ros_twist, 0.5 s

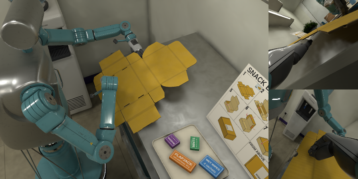R 365 -24 854, 1 12 -99, 12 99 12, 0, tips 14 46 123, 22 50 125, 4 49 124. L 617 155 817, 6 -40 -92, -15 90 -40, 28, tips 56 -104 74, 26 -141 101, 4 -153 102. Base. Camera 247 -903 1788, 19 65 -73, 93 -37 -8

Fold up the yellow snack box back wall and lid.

right_twist: {linear: {x: 0.000, y: 0.000, z: 0.000}, angular: {x: 0.00, y: 0.00, z: 0.00}}
right_gripper: {position: 0.000}
right_thumb: {thumb_x: -0.005, thumb_y: -0.028, thumb_z: 0.010}
right_index: {index_x: 0.004, index_y: 0.017, index_z: 0.008}
right_middle: {middle_x: -0.001, middle_y: 0.010, middle_z: 0.006}
left_twist: {linear: {x: 0.023, y: -0.089, z: -0.003}, angular: {x: -0.07, y: -0.02, z: -0.08}}
left_gripper: {position: 0.028}
left_thumb: {thumb_x: 0.000, thumb_y: 0.000, thumb_z: 0.000}
left_index: {index_x: 0.000, index_y: 0.000, index_z: 0.000}
left_middle: {middle_x: 0.000, middle_y: 0.000, middle_z: 0.000}
cmd_vel: {linear: {x: 0.000, y: 0.000}, angular: {z: 0.000}}
